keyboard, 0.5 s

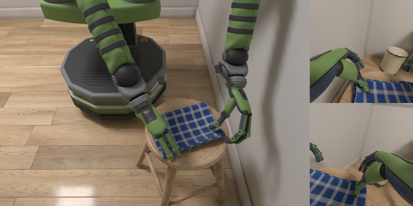R 46 608 368, 40 91 -15, 25 -26 -93, 61, tips 15 3 145, 23 79 144, 6 79 144. L 209 611 422, -45 78 -44, -57 13 81, 60, tips 15 -3 145, 23 -78 144, 6 -78 144. Camera 1105, 0 74 67, 100 0 0

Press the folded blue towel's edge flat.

R> a6 r56 k2 x1 L> d1 r56 w2 k2 l1 x1
